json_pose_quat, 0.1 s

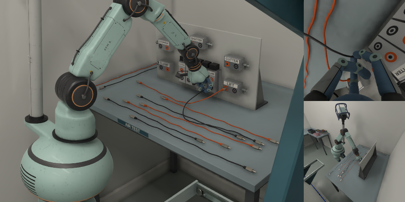R 586 -71 64, 44 0 -90, 90 3 44, 11, tips 0 27 100, 6 1 142, -6 1 142. Base. Camera -644 -1115 778, 59 68 -43, 74 -67 -4
{"arm": {"position": [0.586, -0.071, 0.064], "rotation": [0.161, 0.679, 0.698, 0.160], "gripper": 0.011, "thumb": [0.000, 0.027, 0.100], "index": [0.006, 0.001, 0.142], "middle": [-0.006, 0.001, 0.142]}, "base": [0.000, 0.000, 0.000]}

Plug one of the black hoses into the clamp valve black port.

{"arm": {"position": [0.590, -0.069, 0.064], "rotation": [0.160, 0.679, 0.698, 0.159], "gripper": 0.012, "index": [-0.008, -0.002, 0.133], "middle": [0.007, -0.003, 0.134]}}
